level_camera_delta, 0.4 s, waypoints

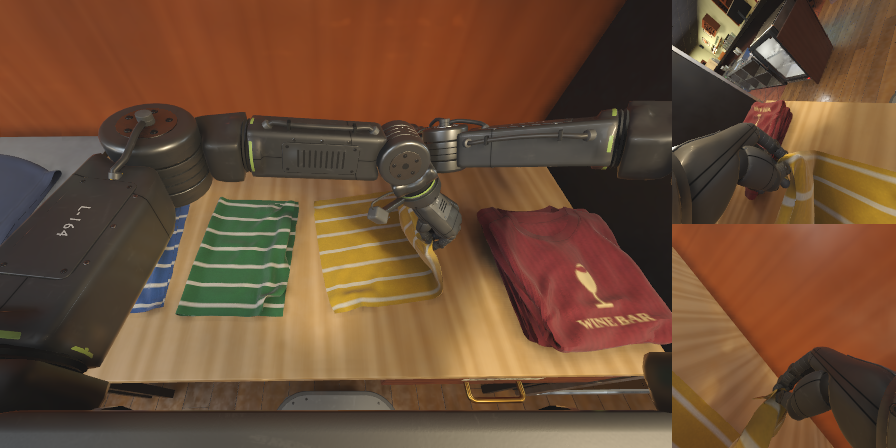R 140 435 500, 0 95 31, -22 -30 93, 0, tips 11 40 101, 18 46 105, 8 49 106, -10 41 102, -23 43 92. L 166 437 274, 0 99 16, -90 -7 44, 0, tips 14 -45 100, 18 -48 106, 4 -33 102, -11 -38 102, -23 -39 91. Base. Head 0 54. Camera 1402, 0 82 58, 100 0 0

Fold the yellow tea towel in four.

R452518491495498499500t507531478i498478488m497486492r500501501l500500500 L464519492496463495500t506473478i498526486m501505497l500499500 B500500500 E500500
